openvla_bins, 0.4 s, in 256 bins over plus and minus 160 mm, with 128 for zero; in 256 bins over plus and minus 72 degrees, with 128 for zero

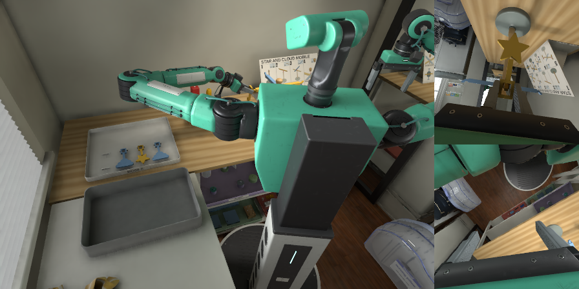R 599 -204 892, -2 75 66, -100 -7 5, 110. L 158 -271 1247, 81 21 55, -32 -63 71, 27. Base. Camera 890, 2 -75 -66

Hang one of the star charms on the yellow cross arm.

128 128 128 128 128 128 255 140 129 136 128 128 128 0 128 128 128
